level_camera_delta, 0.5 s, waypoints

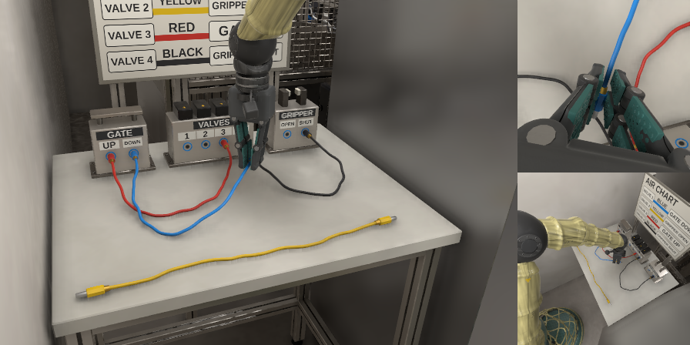R -4 416 885, 1 100 -1, -95 1 31, 12. Base. Camera 511, 1 45 89, 100 -3 0

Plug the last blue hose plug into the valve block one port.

R386516549500432501488 B500500500
